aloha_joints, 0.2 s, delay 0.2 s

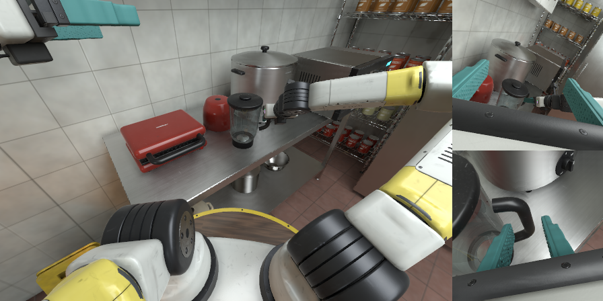R joints 56 50 87 131 64 -54 84, 640 -92 144, 76 13 -64, 16 -99 0, 42. L joints 8 -58 -29 132 48 58 113, 281 246 490, 90 -43 -7, -41 -89 19, 110. Camera -53 10 513, 77 10 -63, 12 -99 0
[0.148, -1.019, -0.500, 2.296, 0.835, 1.015, 1.965, 1.00, 0.980, 0.871, 1.515, 2.279, 1.111, -0.939, 1.468, 0.38]

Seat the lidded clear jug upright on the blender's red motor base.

[0.148, -1.020, -0.500, 2.295, 0.834, 1.016, 1.966, 1.00, 0.908, 0.939, 1.431, 2.219, 1.037, -0.947, 1.469, 0.38]
